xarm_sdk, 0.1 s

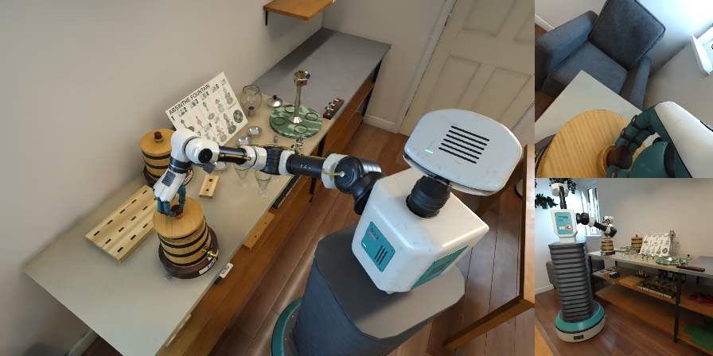R 488 -417 1078, 1 0 -100, 86 52 1, 19, tips 17 29 125, 20 64 125, 4 62 125, -10 40 66, -22 39 60. Base. Camera 476 216 1857, -29 -61 -74, -91 40 3
arm.set_servo_cartesian([488.1, -417.2, 1077.8, 179.7, 0.2, 121.0])
arm.set_gripper_position(171)
arm.move_thumb(16.8, 28.9, 124.5)
arm.move_index(20.4, 64.1, 124.8)
arm.move_middle(3.9, 62.4, 125.2)
arm.move_ring(-9.6, 40.4, 66.2)
arm.move_little(-21.5, 38.9, 59.9)
base.move(0.0, 0.0, 0.0)

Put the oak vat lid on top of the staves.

arm.set_servo_cartesian([486.3, -415.9, 1066.8, 178.9, 0.9, 121.0])
arm.set_gripper_position(41)
arm.move_thumb(18.2, 51.2, 116.8)
arm.move_index(19.8, 49.4, 119.5)
arm.move_middle(4.2, 55.1, 122.0)
arm.move_ring(-9.6, 40.7, 66.2)
arm.move_little(-20.5, 38.9, 59.9)
